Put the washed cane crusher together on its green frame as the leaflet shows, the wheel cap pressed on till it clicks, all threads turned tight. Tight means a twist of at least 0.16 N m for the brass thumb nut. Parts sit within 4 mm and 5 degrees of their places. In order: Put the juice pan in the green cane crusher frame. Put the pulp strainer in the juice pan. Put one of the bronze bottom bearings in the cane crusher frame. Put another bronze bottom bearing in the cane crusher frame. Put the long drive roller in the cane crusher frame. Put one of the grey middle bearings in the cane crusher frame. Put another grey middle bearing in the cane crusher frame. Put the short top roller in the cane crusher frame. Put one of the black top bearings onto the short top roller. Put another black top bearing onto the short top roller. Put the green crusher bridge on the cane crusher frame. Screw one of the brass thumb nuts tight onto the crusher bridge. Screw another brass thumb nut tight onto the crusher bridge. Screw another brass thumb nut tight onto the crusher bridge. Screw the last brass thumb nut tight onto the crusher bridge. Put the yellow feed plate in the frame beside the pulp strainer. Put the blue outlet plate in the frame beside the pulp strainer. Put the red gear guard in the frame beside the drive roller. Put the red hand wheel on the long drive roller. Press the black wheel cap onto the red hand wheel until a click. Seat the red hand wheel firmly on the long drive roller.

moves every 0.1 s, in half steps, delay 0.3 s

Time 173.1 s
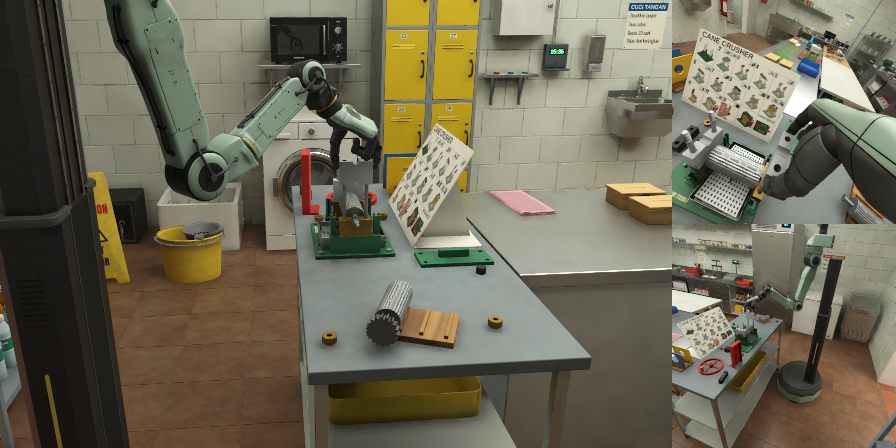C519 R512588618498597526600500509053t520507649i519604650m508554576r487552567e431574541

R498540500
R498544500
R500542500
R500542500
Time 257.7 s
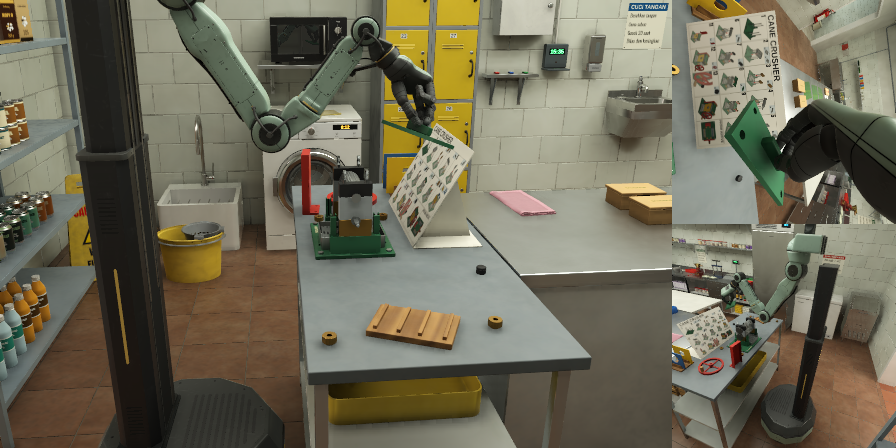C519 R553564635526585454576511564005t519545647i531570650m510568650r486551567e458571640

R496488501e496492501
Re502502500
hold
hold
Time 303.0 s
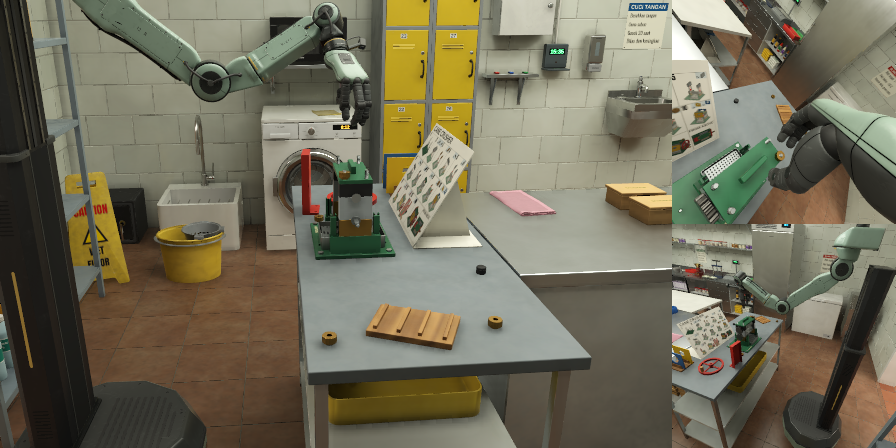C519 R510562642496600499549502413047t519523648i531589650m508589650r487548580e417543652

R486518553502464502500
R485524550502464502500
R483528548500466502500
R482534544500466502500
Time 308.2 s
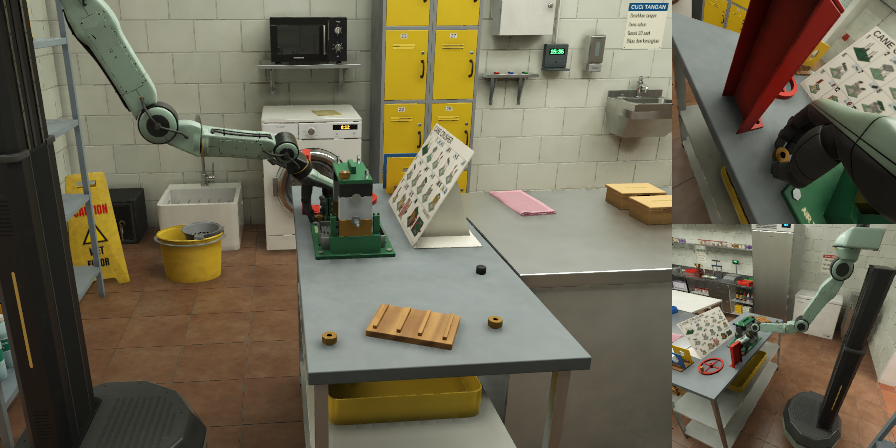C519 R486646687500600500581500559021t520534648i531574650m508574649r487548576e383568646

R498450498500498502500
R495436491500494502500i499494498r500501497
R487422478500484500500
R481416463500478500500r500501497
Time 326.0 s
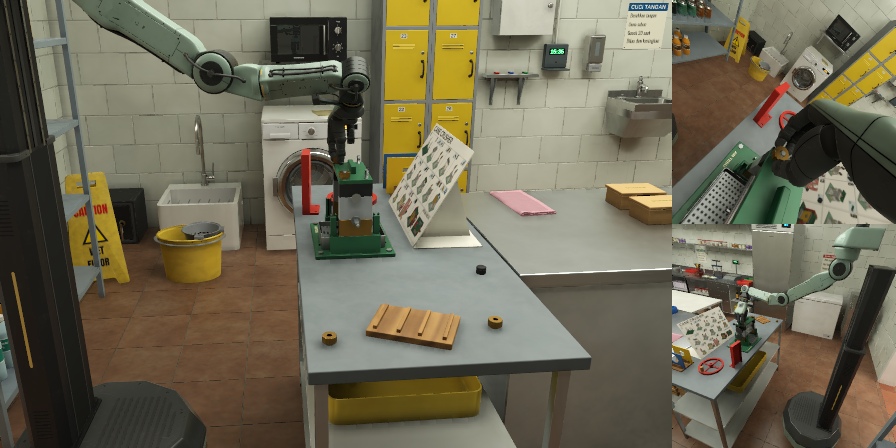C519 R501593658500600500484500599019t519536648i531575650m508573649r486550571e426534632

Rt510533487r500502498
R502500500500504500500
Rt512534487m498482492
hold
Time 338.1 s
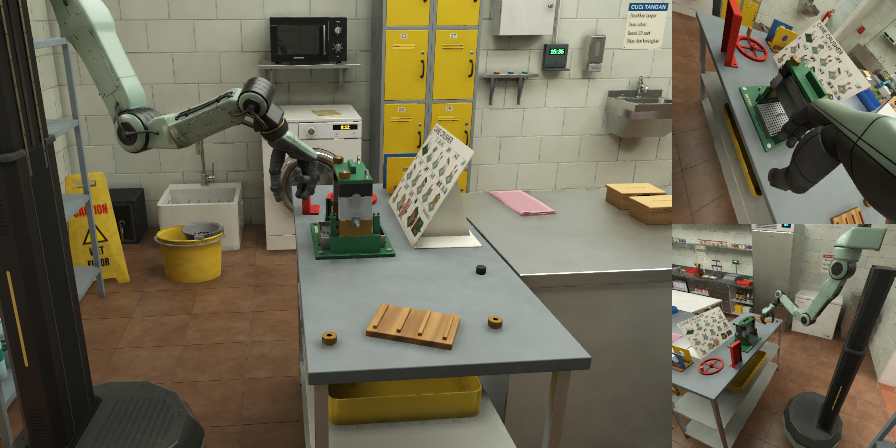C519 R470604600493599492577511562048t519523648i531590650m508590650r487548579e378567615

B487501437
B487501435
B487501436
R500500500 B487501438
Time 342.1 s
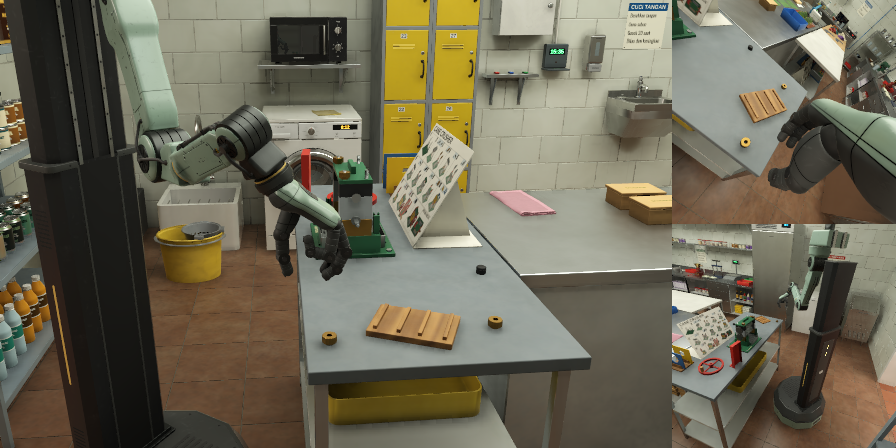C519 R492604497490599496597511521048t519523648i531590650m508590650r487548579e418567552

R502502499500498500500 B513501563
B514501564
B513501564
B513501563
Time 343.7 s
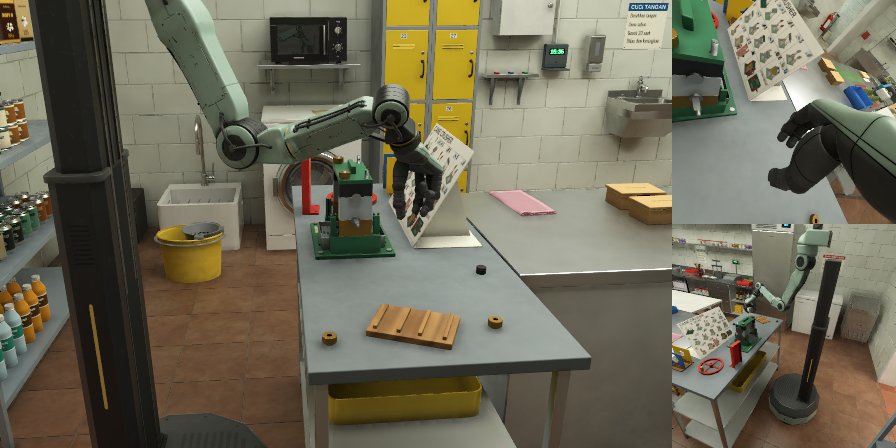C519 R542604574494599491569511571048t519523648i531590650m508590650r487548579e449567579

hold
R492506487
R483512471
R473516455502498500500
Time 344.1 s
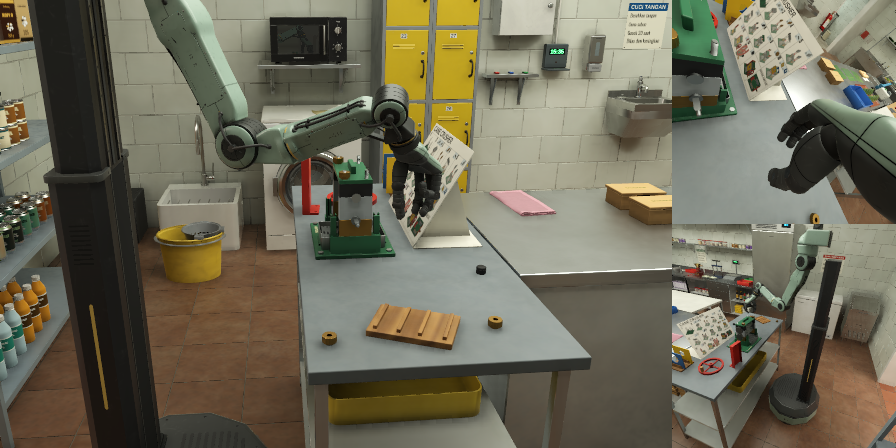C519 R542604574494599491570511571048t519523648i531590650m508590650r487548579e449567579

R465522442502496498500
R455530426504494499500
R449534417504494501500
R448534410504494501500
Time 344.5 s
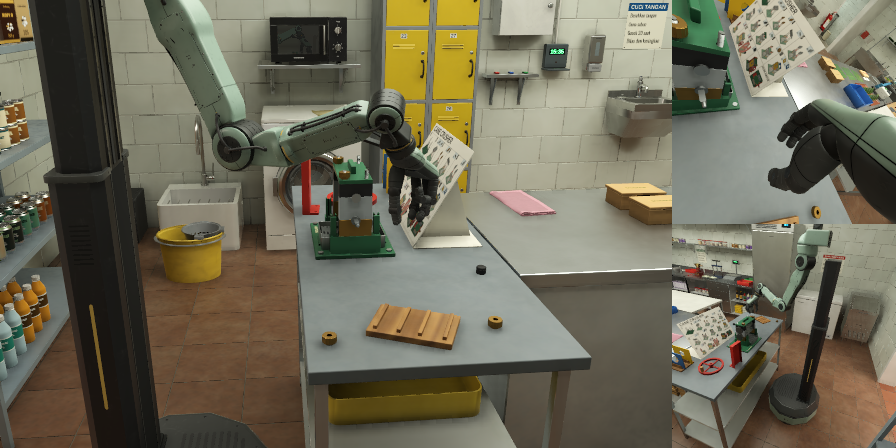C519 R537607567494599491569510571048t519523648i531590650m508590650r487548579e445568577

R448534410504494499500
R448534410502494498500
R446534410502494498500
R448534412502492498500
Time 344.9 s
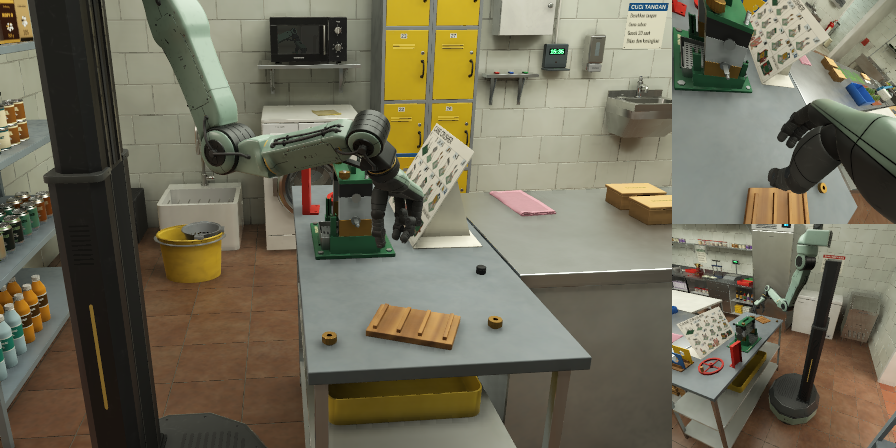C519 R526614548495600495566507575048t519523648i531590650m508590650r487548579e441569570

R448536412502492498500
R448536410502494498500
R448536412502496498500
R456534424500496498500
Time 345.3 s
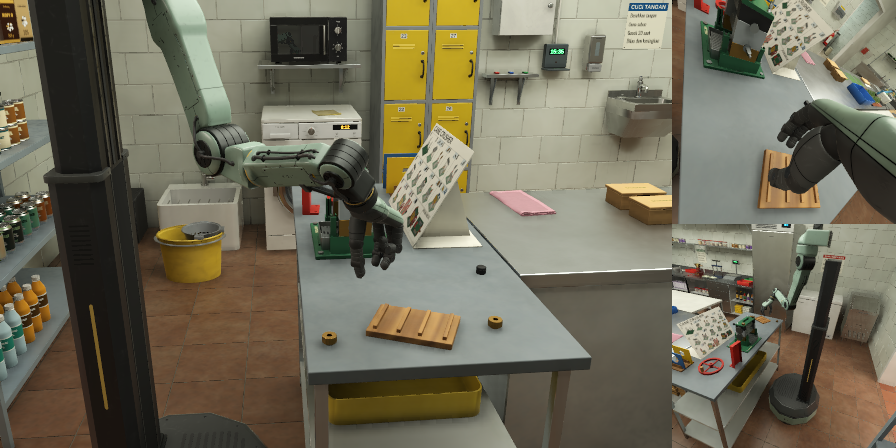C519 R516621531498600497562504578048t519523648i531590650m508590650r487548579e439567564

R463534439500496500500
R473532457
R483528471
R490524484498500500500
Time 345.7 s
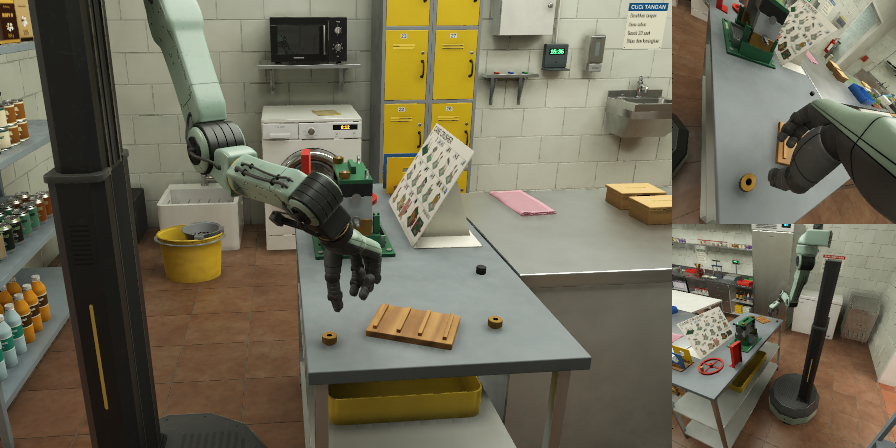C519 R505629513500600500559500581048t519523648i531590650m508590650r487548579e439563553

R495516493
R498508498
hold
hold
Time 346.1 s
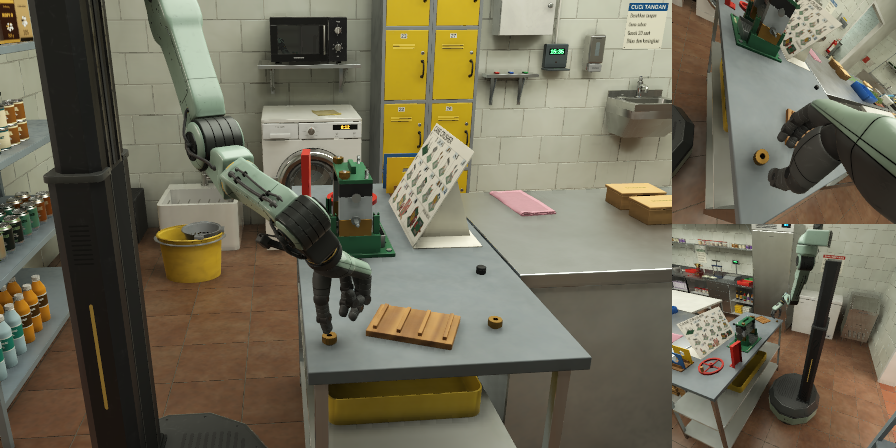C519 R500636505500600500558500581048t519523648i531590650m508590650r487548579e440560546

hold
hold
R490510513t500503500i500497500m500497500
R478522521t500504500i500495500m500495500
R479534519500498500500t500504500i500495500
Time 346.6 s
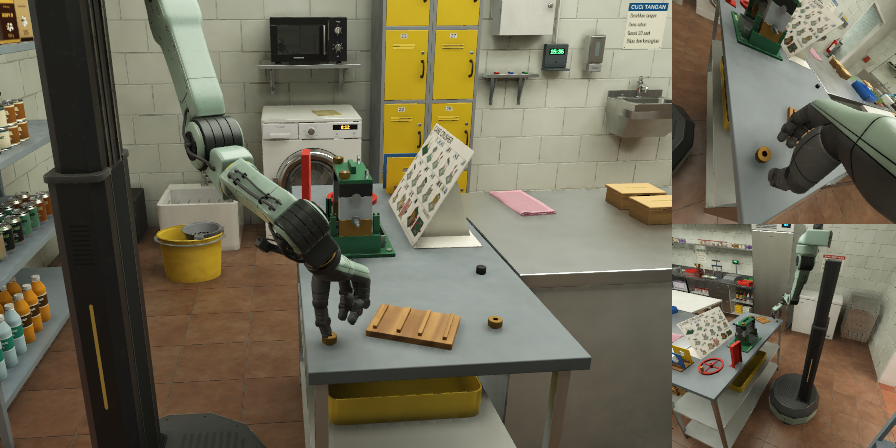C519 R500637505500600500558500581048t519523648i531590650m508590650r487548579e440560546

R489536508t500504500i500495500m500495500
R495530503i500495500m500495500
R500518500t500503500i500495500m500495500
R502508500t500503500i500495500m500495500
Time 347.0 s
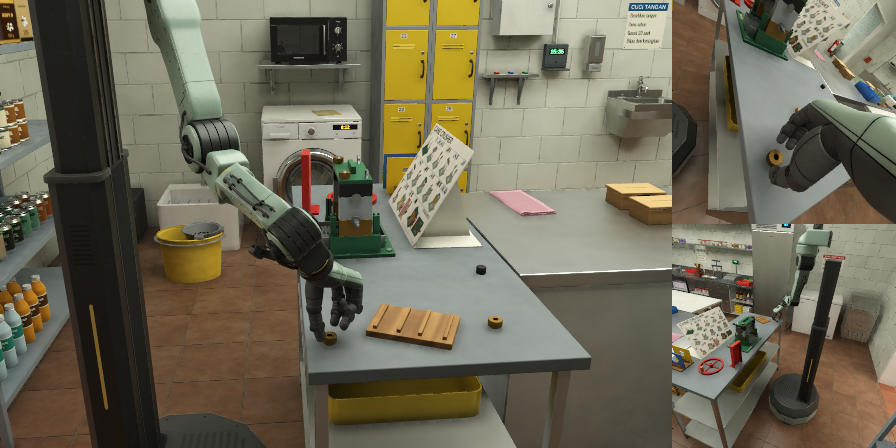C519 R497642508500600500558500582039t519526648i531585650m508585650r487548579e438562549

Rt500503500i500495500m500495500
Rt500504500i500495500m500495500
Rt500504500i500495500m500495500
Rt500504500i500495500m500495500
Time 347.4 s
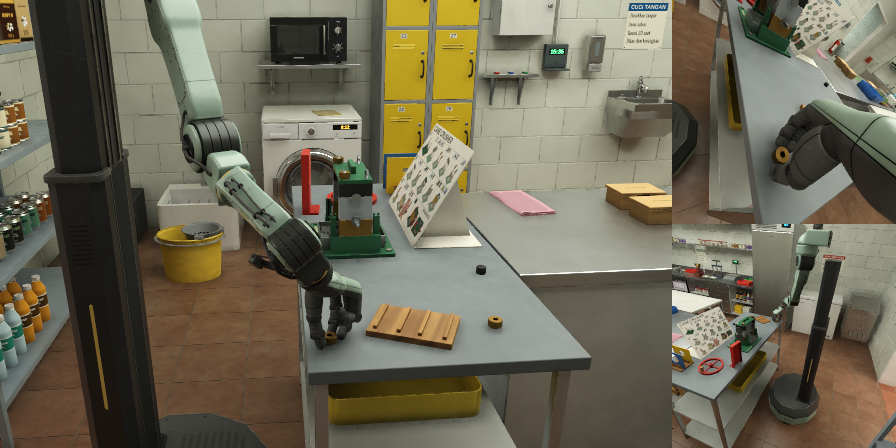C519 R497646509500600500558500582028t520530648i531577650m508578650r487548579e438562548

Rt500501500i500499500m500499500
Rt500506499i499498499m500498499r500500499
Rt501511497i499496498m500496497r500500496
Rt501513497i499495498m500495497
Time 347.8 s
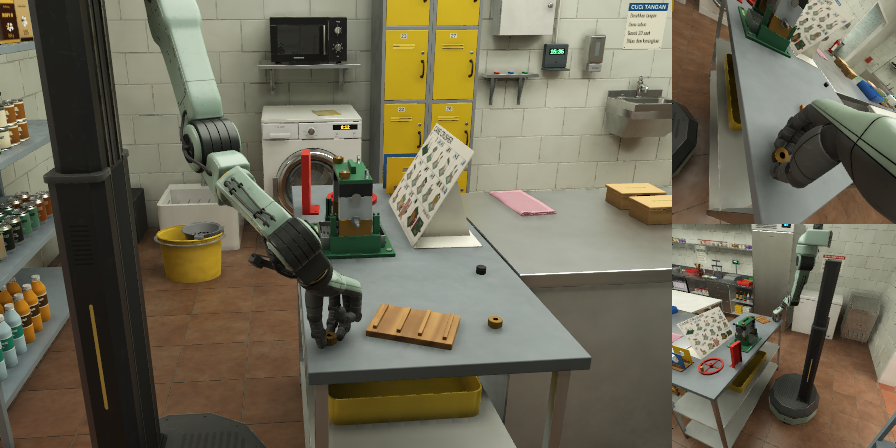C519 R497645509500600500558500582023t520532649i531574650m508574650r487548579e438562548

Ri499495498r500500496
R500496500t501512497i499493498m499493498r500500497
R500484500r500500497
R499466504r500501497
R502448512498500498500
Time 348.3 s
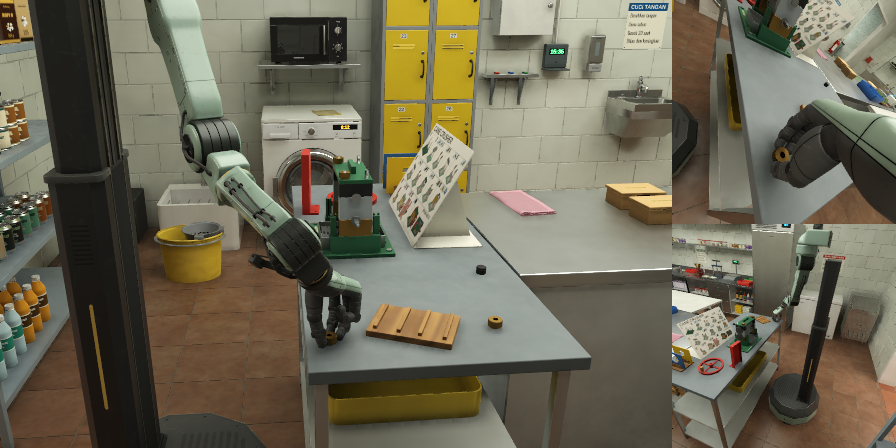C519 R497646509500600500558500582021t520534648i531574650m508574649r487549575e438562549

R504440527497500495500r500501497
R506444550495498493500
R511454569493498493500t500513497r500501497
R513460581493498491500
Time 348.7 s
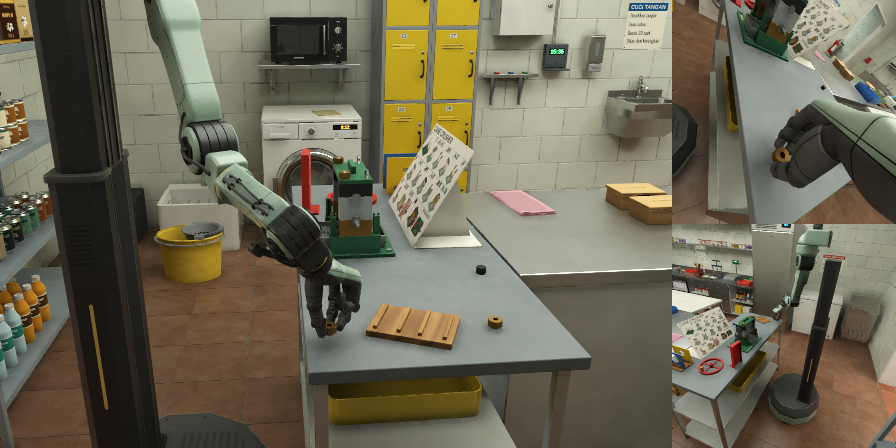C519 R497639510501600499558500582021t520534648i531573650m507574650r487549571e436564552

R515460594494496487500
R516458600496496485500
R516458602498496486500
R516460600498496486500
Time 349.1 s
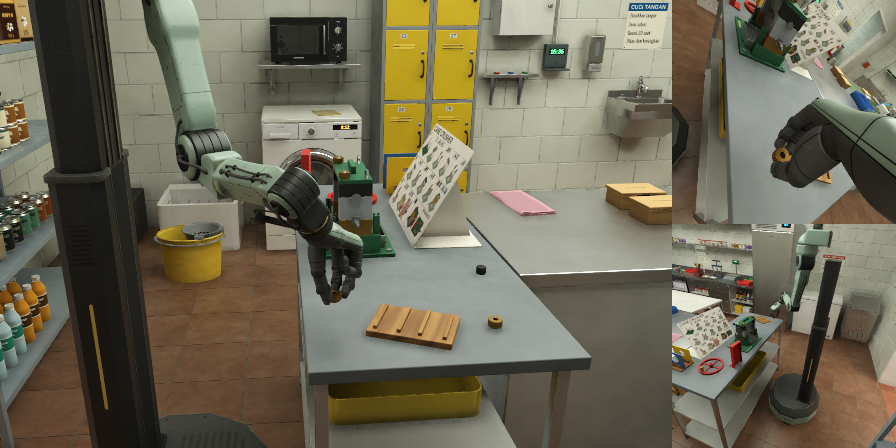C519 R500627525508599493556501583021t520534648i531573650m507574650r487551568e427572570

R518462600500494488500
R518460598504494490500
R519458596507494493500
R521456597509494497500
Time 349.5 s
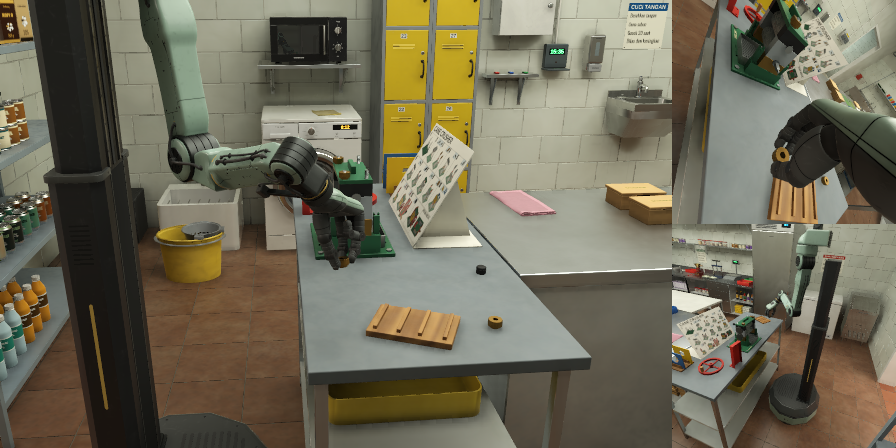C519 R503618545517598490554499584021t520534648i531573650m507574650r487551568e420575581

R521456597508496501500
R521454595507496505500
R523450595509494508500
R525448593508494511500
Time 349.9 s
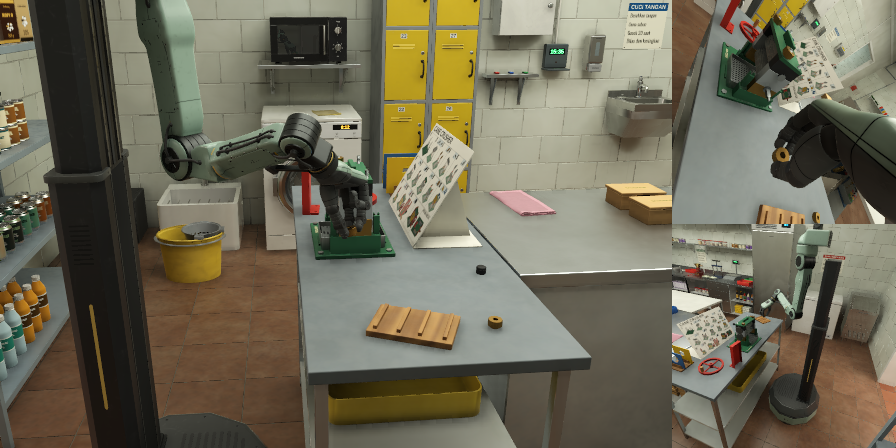C519 R508609566522597494550494586021t520534648i531573650m507574650r487551568e416576588

R523446593506496515500
R523446593504496515500
R523446593504496515500
R522452589502498514500
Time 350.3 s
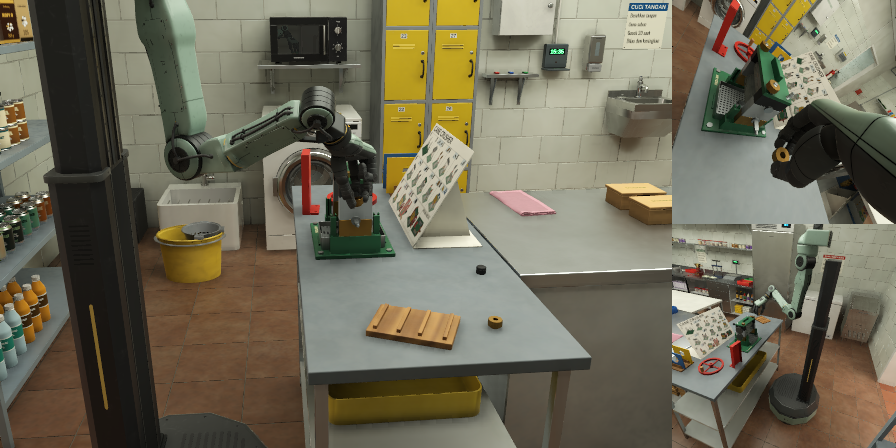C519 R512597590514599499548494588021t520534648i531573650m507574650r487551568e422576588

R519460580500498512500
R516474565501498508500
R512490549501498504500
R507502534502500502500
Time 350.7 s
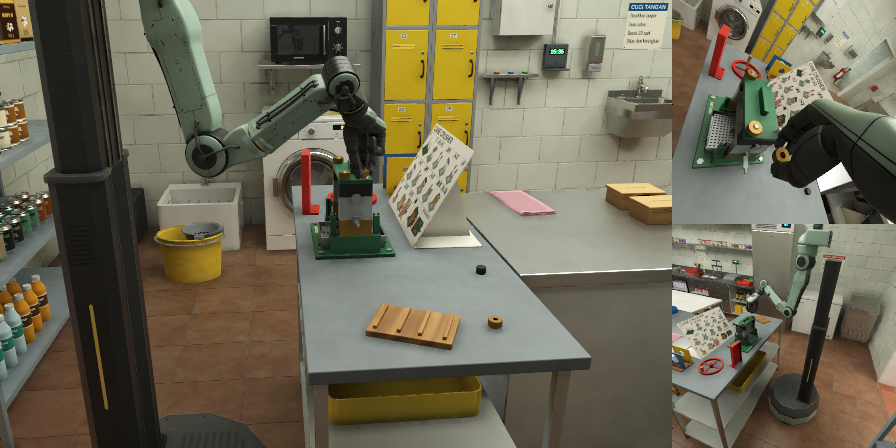C519 R516587607505600500546498589021t520534648i531573650m507574650r487551568e431574589

R503506519
R503508509
hold
hold
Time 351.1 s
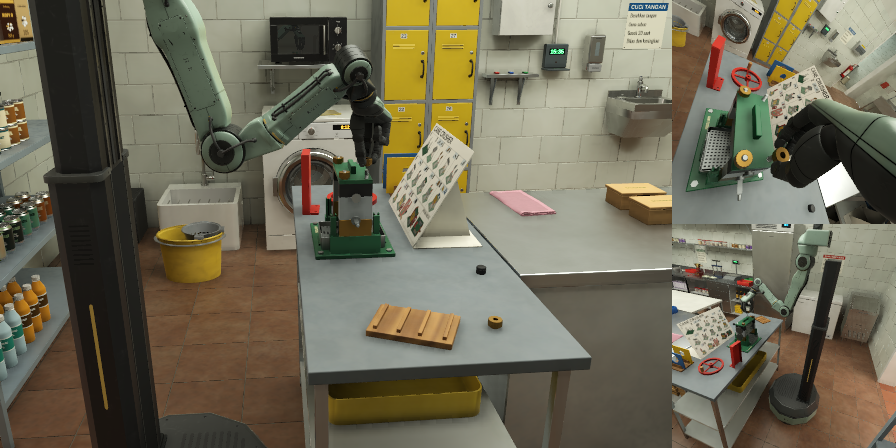C519 R519584619500600499545501589021t520534648i531573650m507574650r487551568e437573592

hold
R498500500500500498500
R498504500501500496500
R498508498501500496500
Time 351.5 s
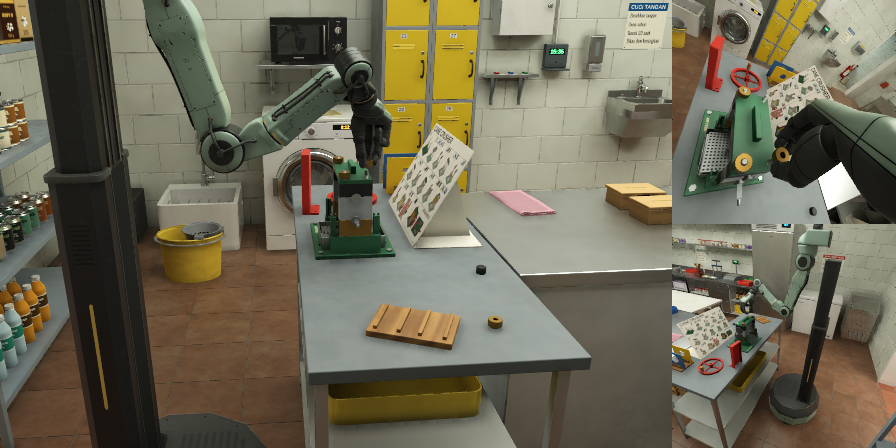C519 R519586620500600500546501589021t520534648i531573650m507574650r487551568e436573592

R498510498
R500510500
R500512500
R500510500
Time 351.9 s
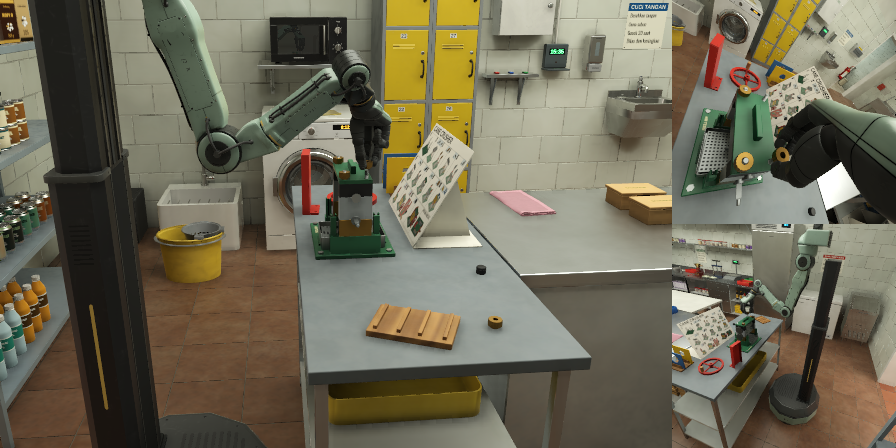C519 R519587620502600500545499589021t520534648i531573650m507574650r487551568e434573592

hold
hold
R500504500
R500508500
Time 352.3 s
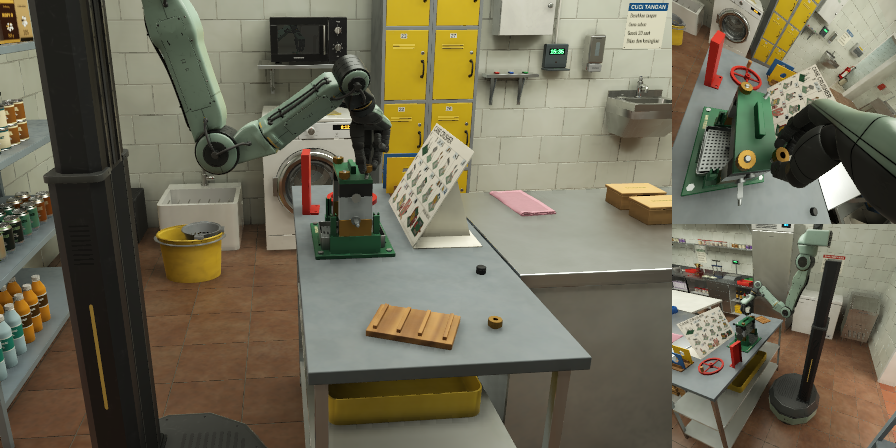C519 R519589620502600500546499589021t520534648i531573650m507574650r487551568e433573592

R500510500
R500508500
R500506500
R500506500
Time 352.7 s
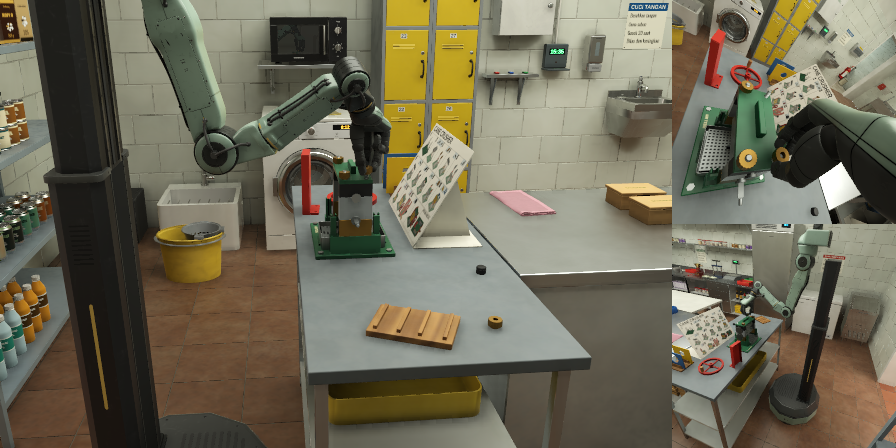C519 R519591620502600500545499589021t520534648i531573650m507574650r487551568e433574592

hold
hold
R500498500t499509498i499496499m500495498r500501500
Rt500503499i500499499m500498499
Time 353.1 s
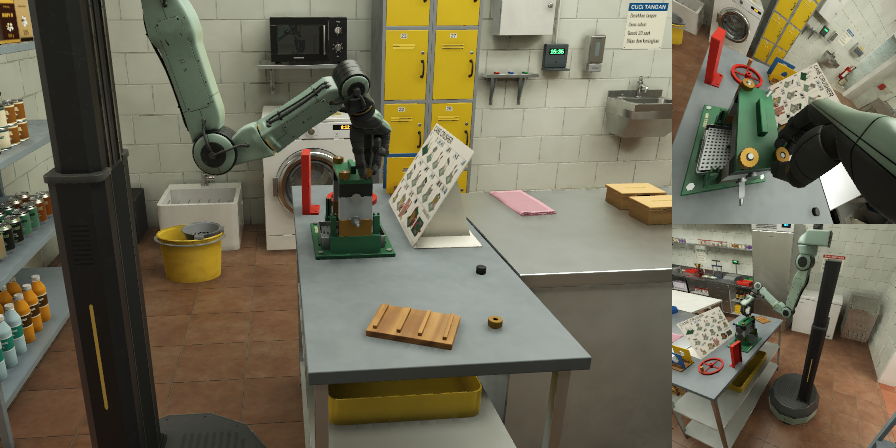C519 R519592620502600500546499589020t520534648i531573650m507574650r487551568e432574592

R498496502t500499500i500501500m500501500r500499500
R492496501502500502500r500499500
R470498495i500501500m500501500
R456500487500500502500t500499500i500501500
R483500481t500497500i500503500m500498498
R520502477i500504500
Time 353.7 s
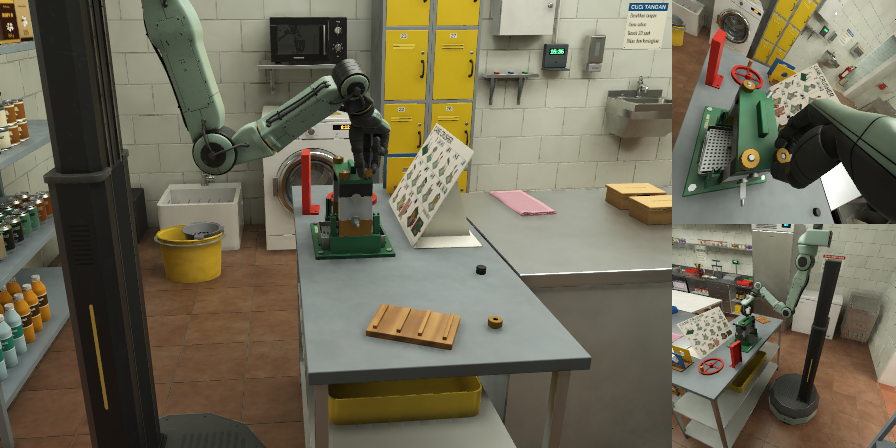C519 R518591620501600501546499589024t519532648i531574650m507577651r487550568e432574592

R542502468m500488495
R548502469m499486495
R542502505i498493499m500488496
R525502545i497488498m500498500
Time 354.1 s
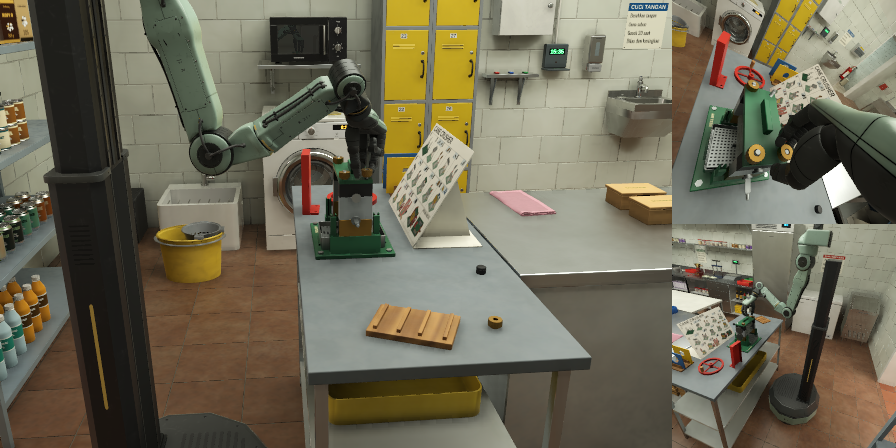C519 R518591616500600501545499589036t519530648i533585651m508585651r487550568e433574591

R496500548t500501500m500504502r500500501
R473498530i500502500m500507502r500499506
R464500521t503503500
R463500518t509507500
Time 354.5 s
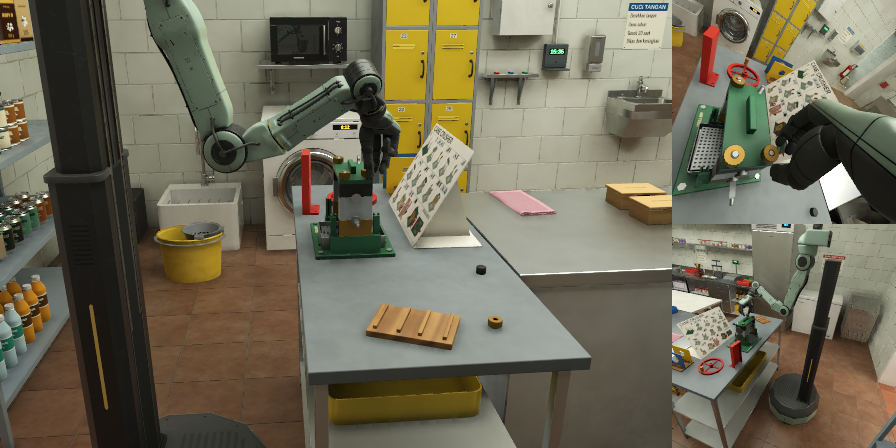C519 R524591621500600500546500589030t516528649i530577649m507576649r487550568e437572592

R457500493t510511499
R457500463t507512499
R491502458t501503500i500501500r500499502
R530502468t498499500r500499503
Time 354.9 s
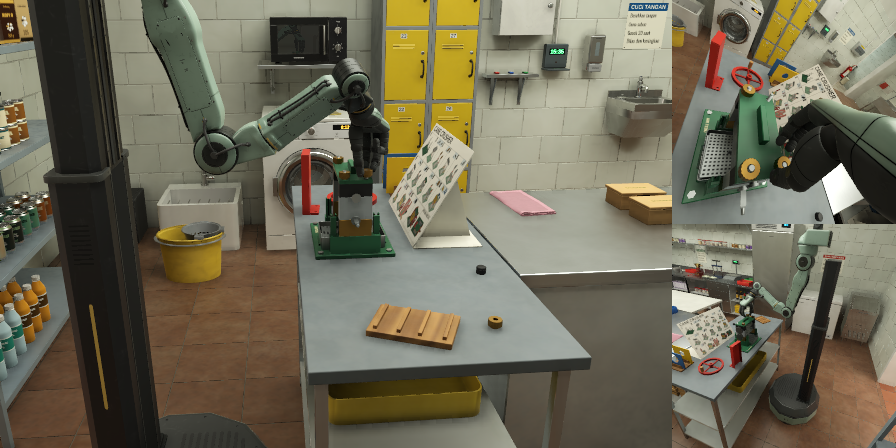C519 R515591622501600500545500589032t520529649i531580650m507581650r487549574e430574592

R550502466m500492498
R552502470t498498500m500490497r500500501
R541502507i498493499m500492498
R523500546i498489499m500499500
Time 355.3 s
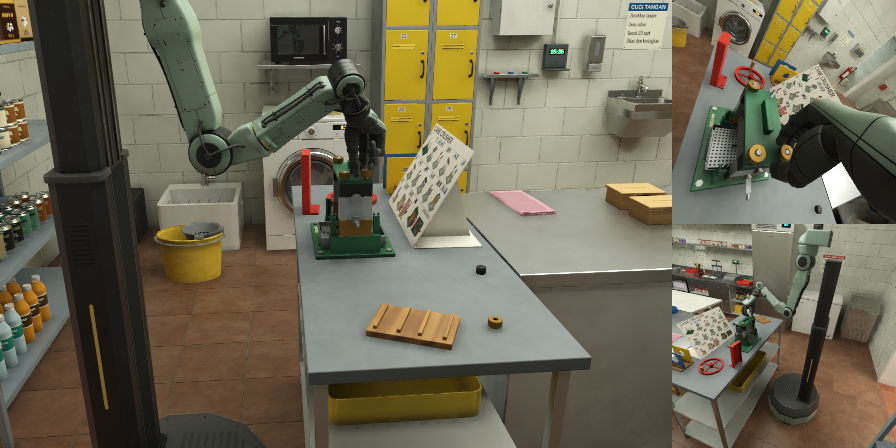C519 R518591616500600501545499589036t520532648i532587651m508586651r487548576e433574591

R496498550i499496500m500502501
R475498530i500501500r500500502
R466500521
R463502518t508507500
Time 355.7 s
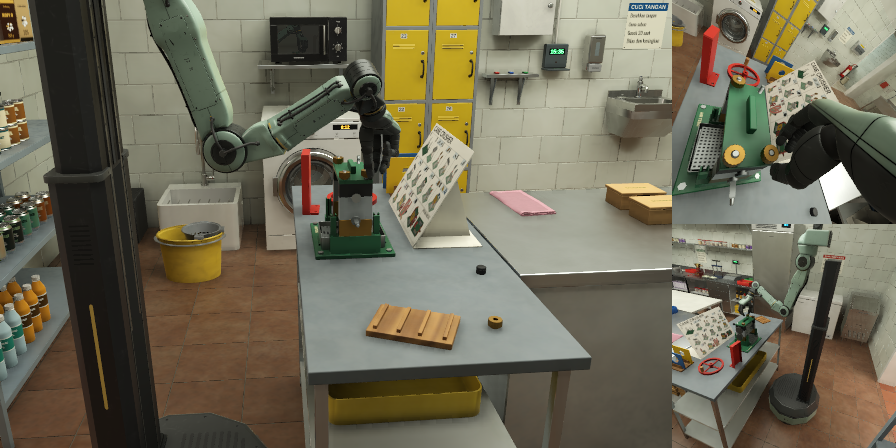C519 R524591620500600500545500589031t519530649i531580650m508579649r487548576e438572591

R455502493t510511500
R457500465t508512499
R490500460t502504499
R530502466t499499500r500500501
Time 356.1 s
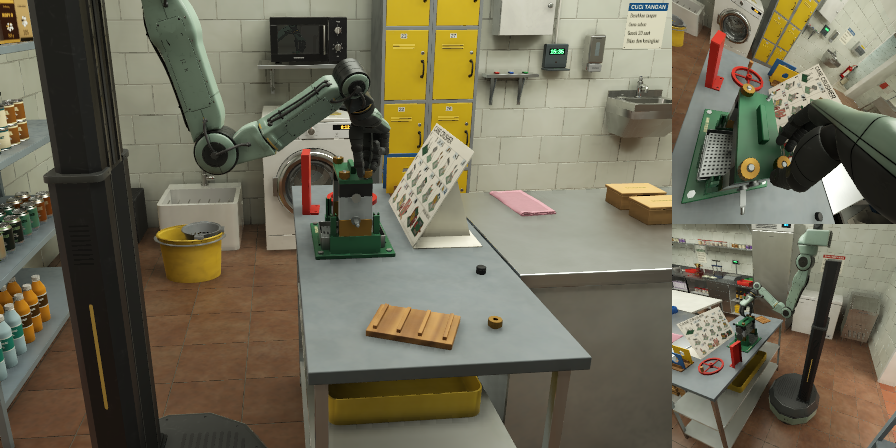C519 R515591622501600500545500589033t520529649i531582650m508581650r487548578e430574592

R550502466t497497500m499493498
R552502470m499489497
R541502507i498493499m499491497
R525500547i498490499m500499500
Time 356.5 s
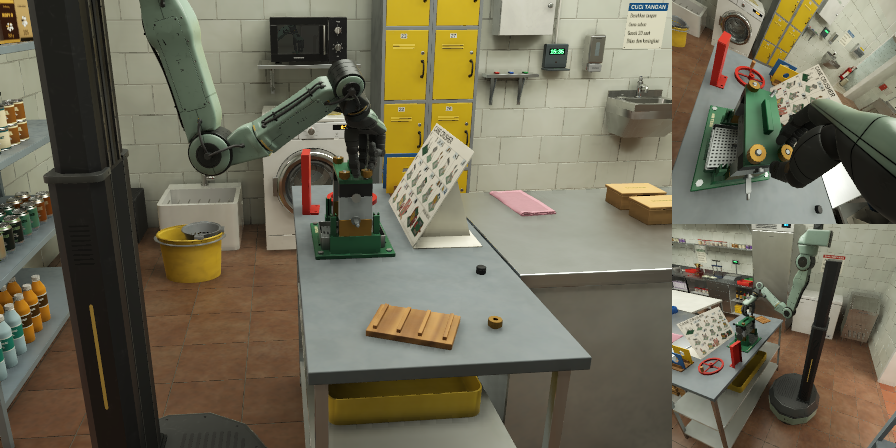C519 R517591617501600501545499589035t521533648i531584650m509589652r487548579e430574591

R496498550m500502501
R473498530i501500500
R464500520i500501500
R463500518t508507500
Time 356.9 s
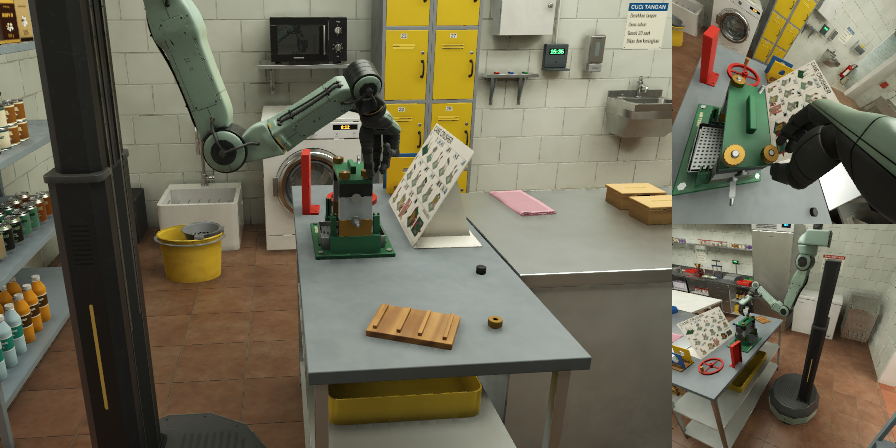C519 R523592621500600500546500589033t516528649i530580650m508580649r487548579e437572592

R457502493t510511500m500501500
R457502465t508512499
R493502458t502503500
R530500466t499499500i501500500
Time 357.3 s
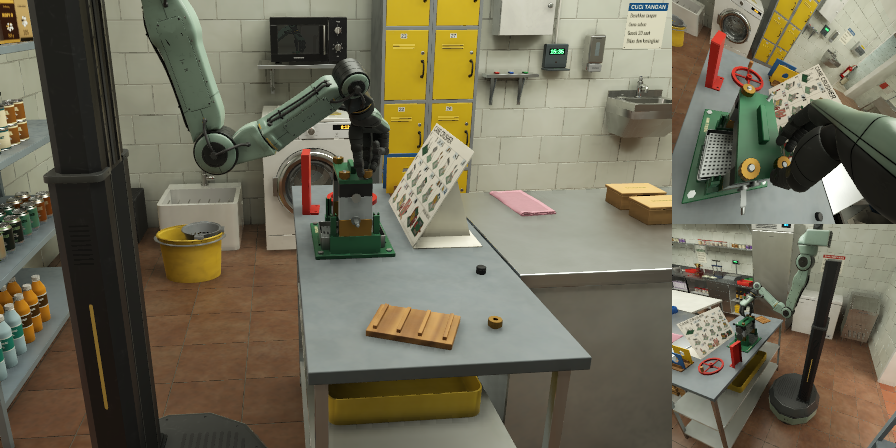C519 R515591622501600500545500589032t520529649i530581650m508581650r487548579e430574592

R550502466t497497500m500493499
R551502472m499489498
R541502507i498494499m500491498
R527500545i497490498m500499499
